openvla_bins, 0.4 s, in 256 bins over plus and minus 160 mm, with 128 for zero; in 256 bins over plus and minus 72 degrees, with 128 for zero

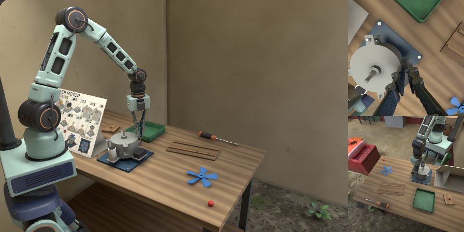R -165 76 1377, 0 92 38, 91 -16 37, 9. Base. Camera 742, 0 -92 -39

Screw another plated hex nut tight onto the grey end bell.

128 128 128 128 178 149 29 128 128 128
